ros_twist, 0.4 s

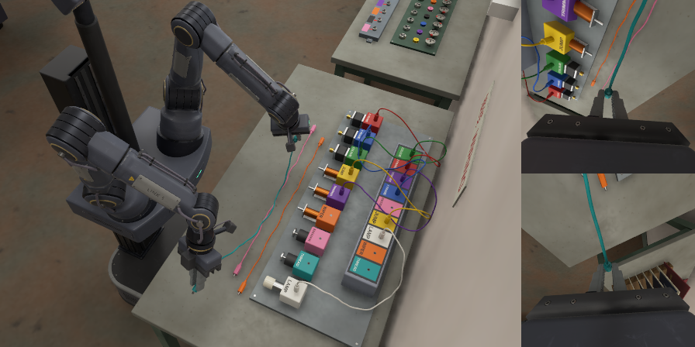R 416 -323 184, 4 -39 -92, 93 -31 17, 13. L 446 233 185, 5 40 -91, -91 -35 -21, 13. Base. Camera 762 -675 1262, -26 54 -80, 90 43 0

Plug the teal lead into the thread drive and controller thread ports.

right_twist: {linear: {x: 0.086, y: 0.015, z: 0.057}, angular: {x: 0.55, y: -0.30, z: -0.29}}
right_gripper: {position: 0.000}
left_twist: {linear: {x: 0.137, y: -0.045, z: 0.055}, angular: {x: -0.54, y: -0.33, z: 0.34}}
left_gripper: {position: 0.000}
cmd_vel: {linear: {x: 0.000, y: 0.000}, angular: {z: 0.000}}
